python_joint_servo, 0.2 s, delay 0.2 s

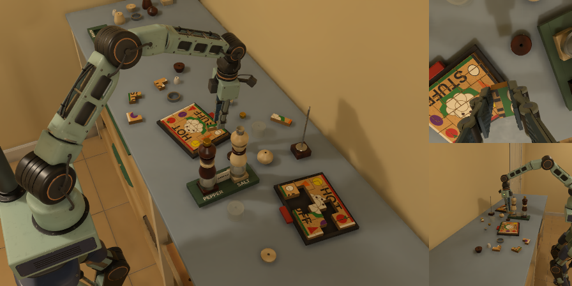R joints -27 45 -21 72 19 71 13, 583 160 136, -11 3 -99, -16 -99 -1, 25. Torso joints 388. Base. Camera 97 -806 1135, 30 63 -72, 90 -43 0
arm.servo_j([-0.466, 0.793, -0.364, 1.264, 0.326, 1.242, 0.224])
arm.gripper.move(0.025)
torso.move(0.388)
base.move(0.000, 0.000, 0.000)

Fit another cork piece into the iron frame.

arm.servo_j([-0.319, 0.910, -0.309, 1.013, 0.255, 1.346, -0.102])
arm.gripper.move(0.020)
